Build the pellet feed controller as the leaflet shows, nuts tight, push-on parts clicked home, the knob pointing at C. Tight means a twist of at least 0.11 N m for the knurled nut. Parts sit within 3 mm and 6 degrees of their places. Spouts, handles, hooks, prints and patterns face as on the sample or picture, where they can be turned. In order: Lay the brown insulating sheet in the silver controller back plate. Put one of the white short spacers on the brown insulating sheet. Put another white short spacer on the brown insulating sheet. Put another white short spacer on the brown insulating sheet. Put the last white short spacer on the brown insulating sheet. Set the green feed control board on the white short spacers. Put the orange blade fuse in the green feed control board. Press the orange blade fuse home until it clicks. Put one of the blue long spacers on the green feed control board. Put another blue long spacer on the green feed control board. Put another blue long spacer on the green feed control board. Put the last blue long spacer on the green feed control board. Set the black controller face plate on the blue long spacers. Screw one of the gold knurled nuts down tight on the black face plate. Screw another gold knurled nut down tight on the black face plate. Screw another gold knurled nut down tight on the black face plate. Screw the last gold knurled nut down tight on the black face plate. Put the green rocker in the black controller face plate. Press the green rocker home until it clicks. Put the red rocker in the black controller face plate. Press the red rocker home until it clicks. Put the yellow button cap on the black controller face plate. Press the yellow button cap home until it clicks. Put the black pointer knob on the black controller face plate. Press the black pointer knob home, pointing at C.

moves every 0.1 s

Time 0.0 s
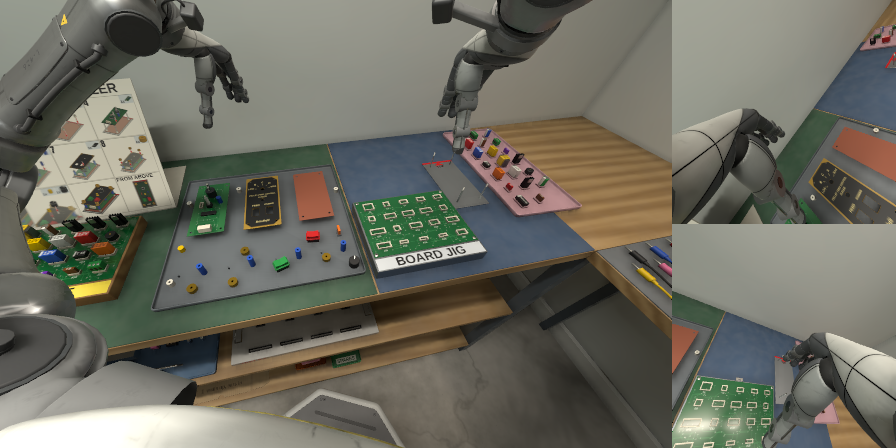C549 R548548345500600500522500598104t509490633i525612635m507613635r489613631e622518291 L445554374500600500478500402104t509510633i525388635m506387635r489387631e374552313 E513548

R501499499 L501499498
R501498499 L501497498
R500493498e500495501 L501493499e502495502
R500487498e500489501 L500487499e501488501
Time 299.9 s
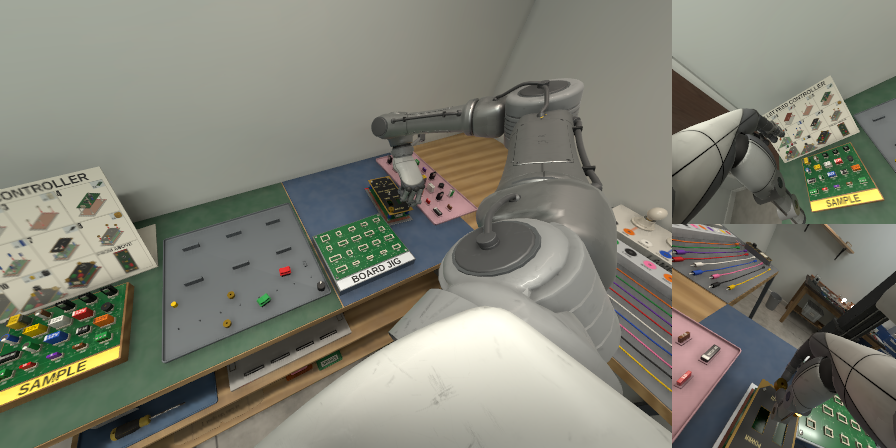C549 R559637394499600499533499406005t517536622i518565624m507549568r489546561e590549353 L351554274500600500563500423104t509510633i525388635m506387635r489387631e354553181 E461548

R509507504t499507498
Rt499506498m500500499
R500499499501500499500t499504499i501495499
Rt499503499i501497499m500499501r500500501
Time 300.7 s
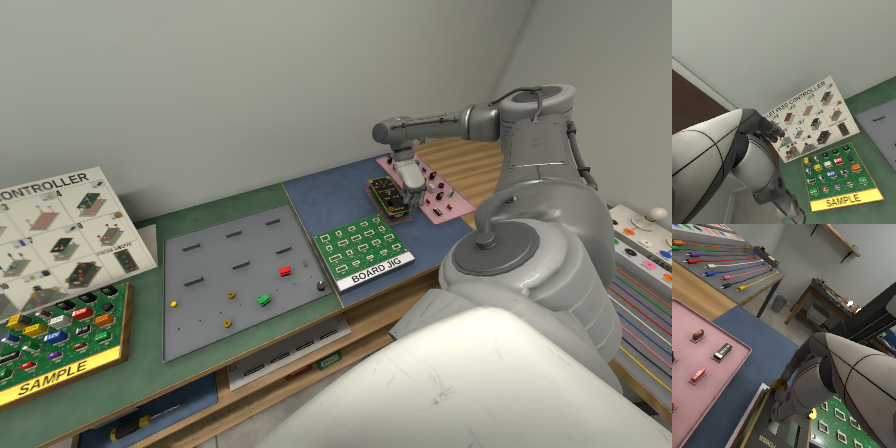C549 R561641396500600500536500407005t517535622i519566624m507548571r489545563e590551354 L351554274500600500563500423104t509510633i525388635m506387635r489387631e354553181 E461548

R500503498t499503499
R501502498t499503499r500500501
R501501497t499503499
Rt499504499
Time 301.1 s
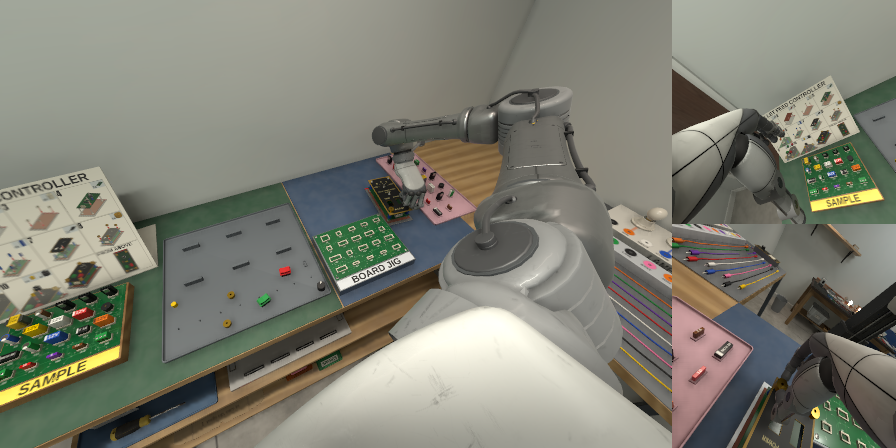C549 R562642395500600500536500407006t517535622i519565624m507548572r489545564e590552354 L351554274500600500563500423104t509510633i525388635m506387635r489387631e354553181 E461548

R500500497t499504499i500497499
R499500498t499504499
R499500499t499504499
R499500500t499505499i501496498
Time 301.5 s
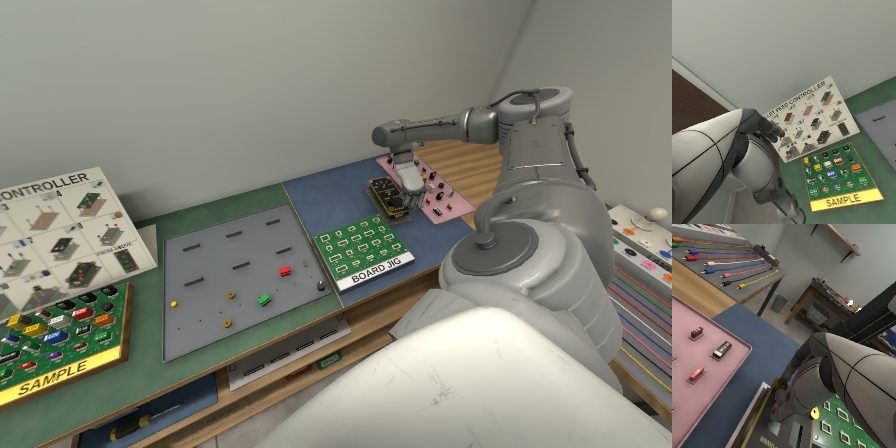C549 R561643395500600500536500407005t517535622i519565624m507548572r489545564e590552354 L351554274500600500563500423104t509510633i525388635m506387635r489387631e354553181 E461548

R500501500t499505499i501495498m500500499r500500499
R501502500t499506499i501494498m500500498r500501498
R501502499t499506499i501493498m500500497r500501497
R500502498t499507498
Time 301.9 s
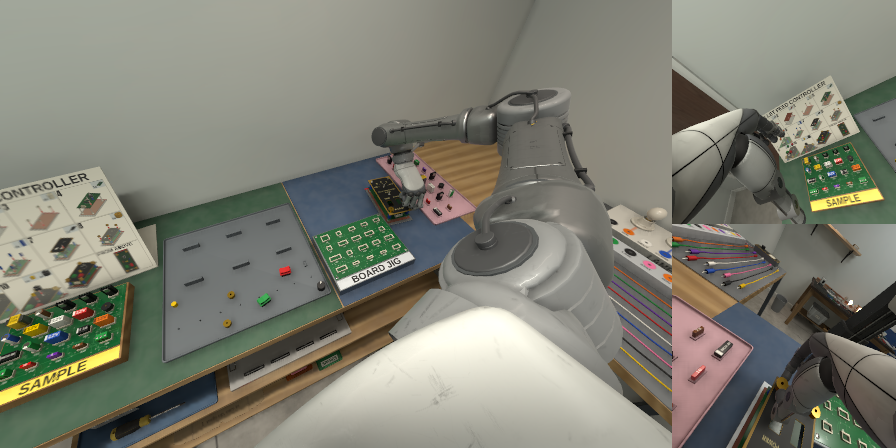C549 R561643396500600500536500407005t517535622i519565623m507548570r489546562e589553354 L351554274500600500563500423104t509510633i525388635m506387635r489387631e354553181 E461548

Rt499507498m500501498
Rt499508498
Rt499507498r500501499
R501501499501507500500t499509498i501492497
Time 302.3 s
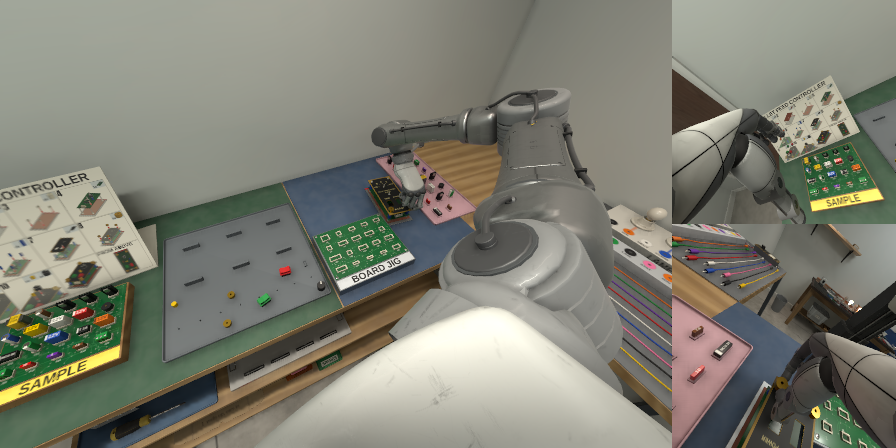C549 R561643395500600500536500407005t517536621i519565623m507549568r489546561e589553354 L351554274500600500563500423104t509510633i525388635m506387635r489387631e355553181 E461548

R501501500501527500500t499510497i501491496
R501500501500546500500t499509497i501491496
R501500501500554500500t499509497e509498495
R502500501500556501500t499509497 Le500498500
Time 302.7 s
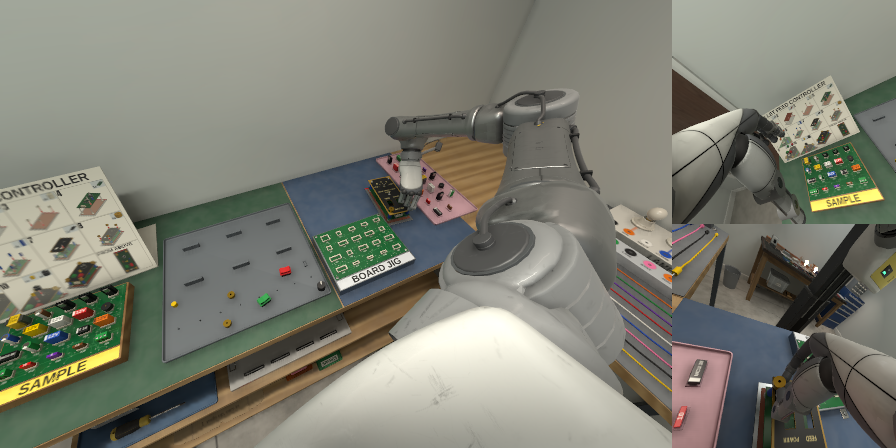C549 R561643396501600500480501402002t518537621i519564623m507549568r489547560e592552352 L351554274500600500563500423104t509510633i525388635m506387635r489387631e355553181 E461548

R502499501500556501500t499509498
R502499500500556501500t499509498
R502500499500556501500t499508498
R502499499501556501500t500508498i501492497
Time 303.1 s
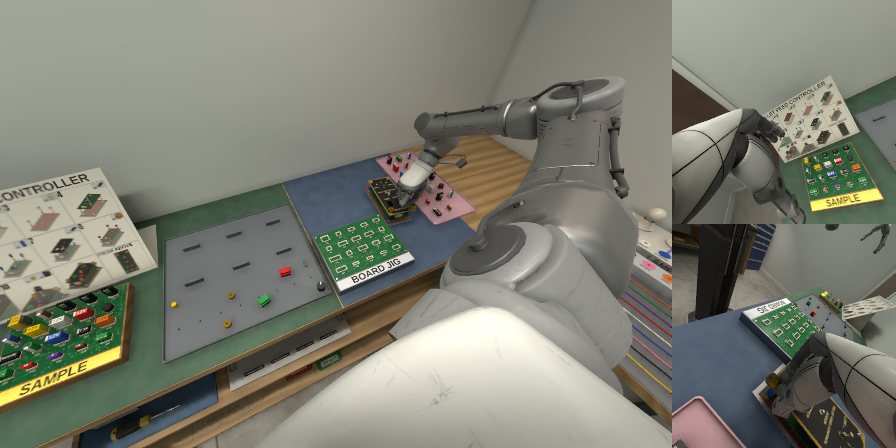C549 R562644396501600499414501448000t519543620i520557620m507549568r489547560e602545345 L351554274500600500563500423104t509510633i525388635m506387635r489387631e354553181 E461548

R501498499501556501500t500505499i501495499
R501498499501554501500t499497503i499504504m499498512r500496511
R501498498501537501500t500500503i500501504
R501498498501516501500t500501502i499500503
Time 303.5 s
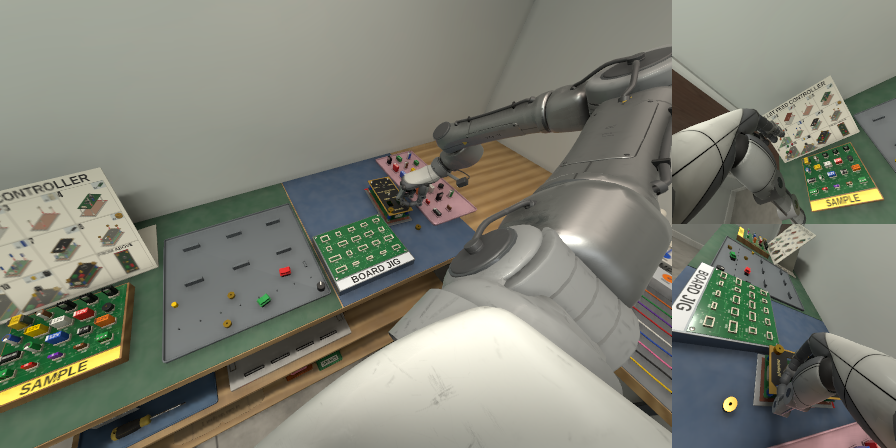C549 R562644397501600499401501517000t518542622i520558623m507546577r489543568e609534337 L350554274500600500563500423104t509510633i525388635m506387635r489387631e354553181 E461548

Rt501504501i500497501r500500503
Rt500505498i500495497r500501500
R500499499t501509496i502491495m500500497r500500497
Rt500505497i501495497
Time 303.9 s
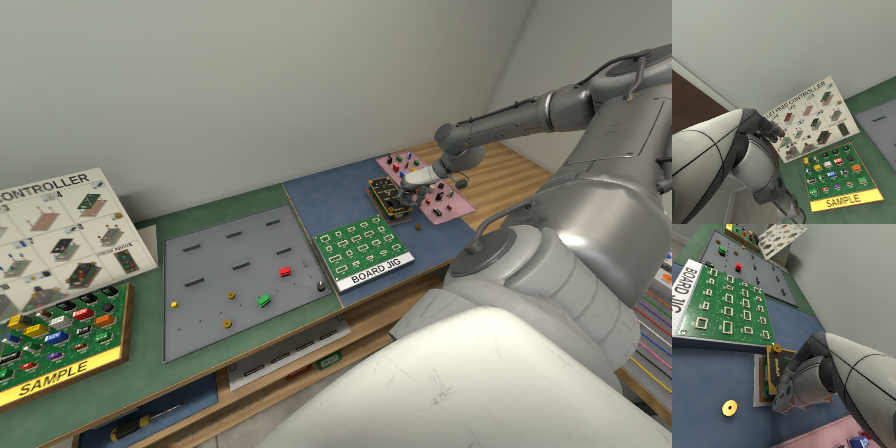C549 R562644396500600500402500520000t519545623i520556624m506547579r489544570e609533336 L350554274500600500563500423104t509510633i525388635m506387635r489387631e354553181 E461548

Ri501496498r500500498
Rt500502499i500498499m500500501r500500501
Rt500499500i500501500m500500502r500500502
Rr500500502
Rt499497500i499503500m500500502
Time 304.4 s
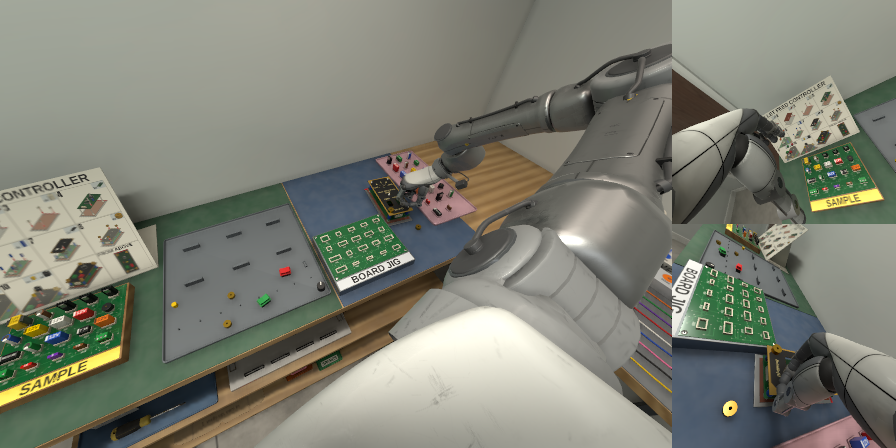C549 R562644396500600500402500520000t518543623i520558624m507547579r489543570e609533337 L350554274500600500563500423104t509510633i525388635m506387635r489387631e354553181 E461548

Rt499494500i499506500r500500501
Rt499492500i499509500
Rt499490500i499511500
Rt499491500i499510500
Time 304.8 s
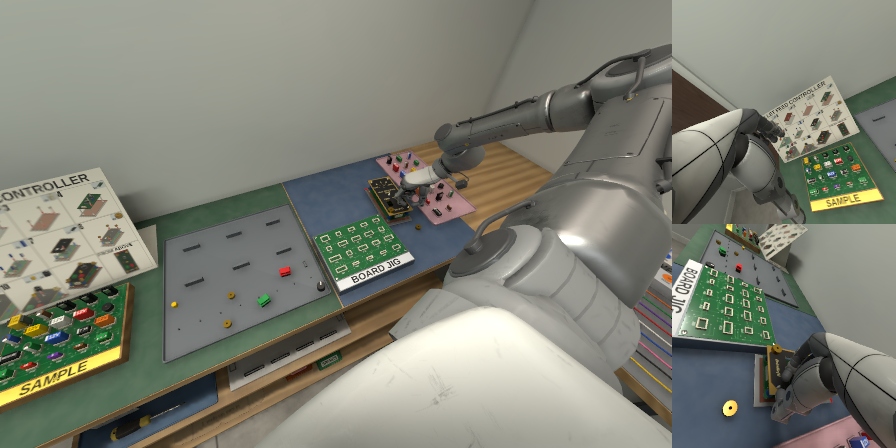C549 R562644396500600500402500520007t517534622i518568624m507547580r489543571e609533336 L350554274500600500563500423104t509510633i525388635m506387635r489387631e354553181 E461548

Rt499493500i499506500
hold
hold
R501498499
R501495499
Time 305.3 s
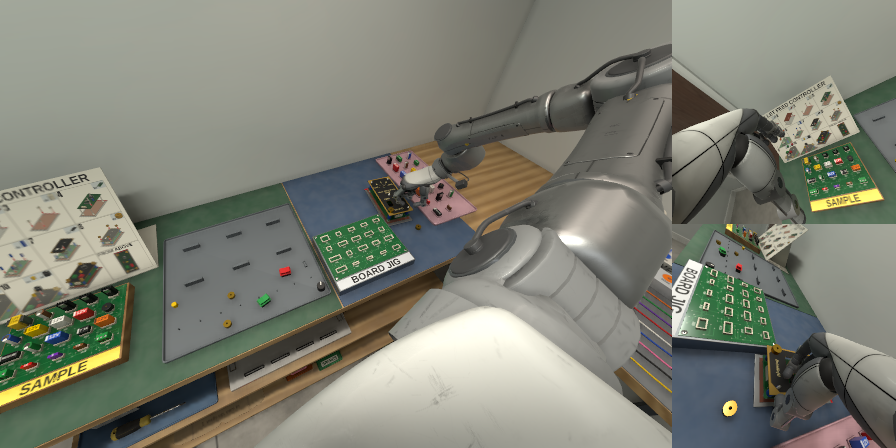C549 R562644396500600500402500520014t516529623i518572624m507547580r489543571e609533336 L350554274500600500563500423104t509510633i525388635m506387635r489387631e354553181 E461548

R500490498500501500500
R501484497500502500500
R502479495500503500500
R504473491500507500500
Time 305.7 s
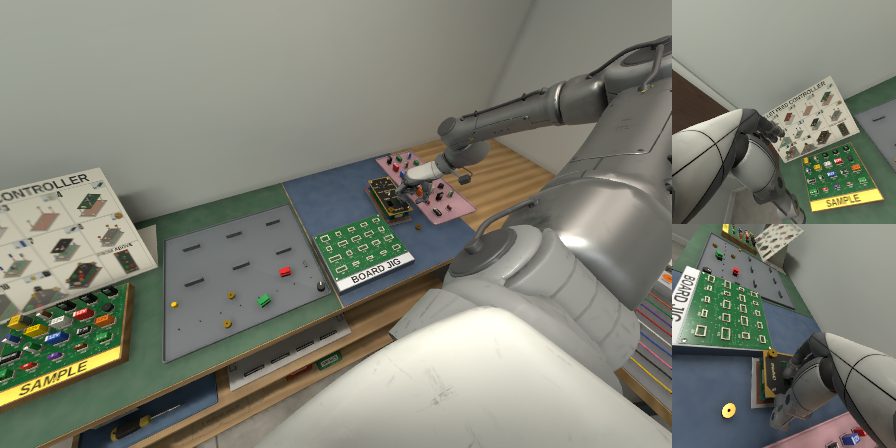C549 R563638396500600500403500523014t516529623i518572624m507547580r489543571e610528334 L350554274500600500563500423104t509510633i525388635m506387635r489387631e354553181 E461548

R507468487500511500500
R508468485500512500500
R508471485500512501500
R505482490500508501500
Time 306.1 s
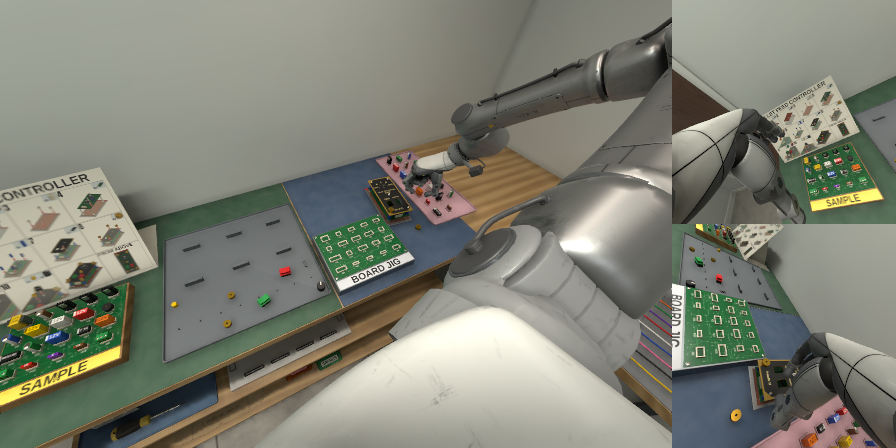C549 R566625391500600500408500539014t516529623i518572624m507547580r489543571e611514326 L350554274500600500563500423104t509510633i525388635m506387635r489387631e354553181 E461548

R502494496500503500500
hold
hold
hold
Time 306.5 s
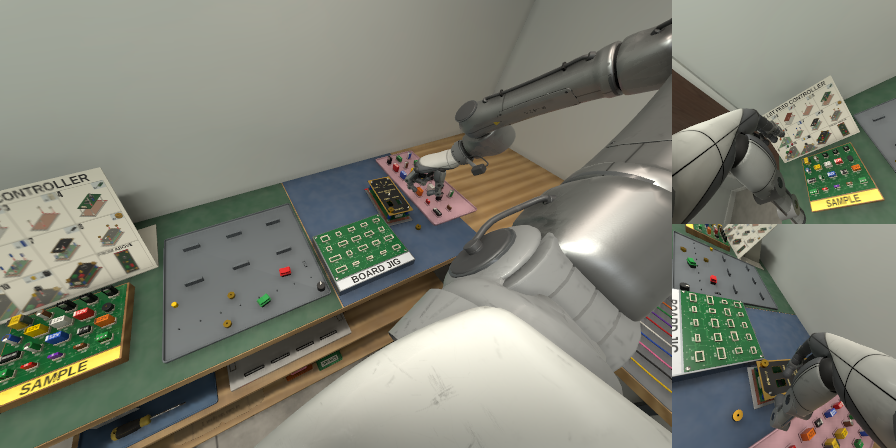C549 R566624390500600500409500542014t516529623i518572624m507547580r489543571e611512324 L350554275500600500563500423104t509510633i525388635m506387635r489387631e354553181 E461548

hold
R500498497
R500498497
hold
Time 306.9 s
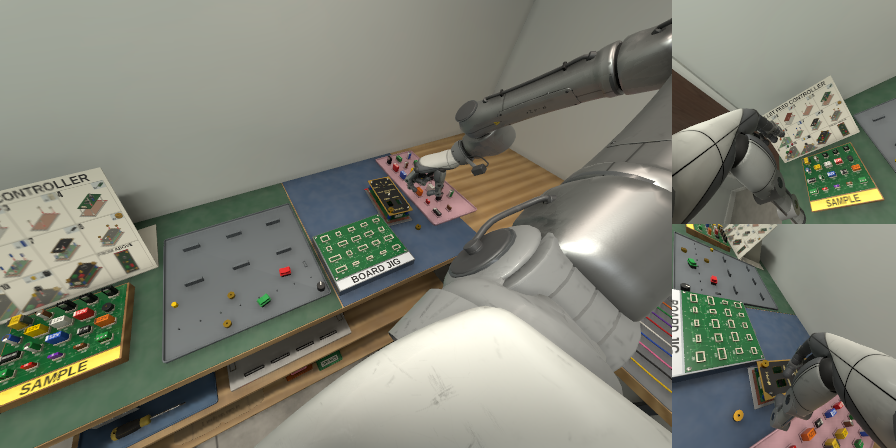C549 R566624390500600500409500542014t516529623i518572624m507547580r489543571e611512324 L350554274500600500563500423104t509510633i525388635m506387635r489387631e354553181 E461548

hold
hold
hold
R503499499501500498500
R506500501502500496500
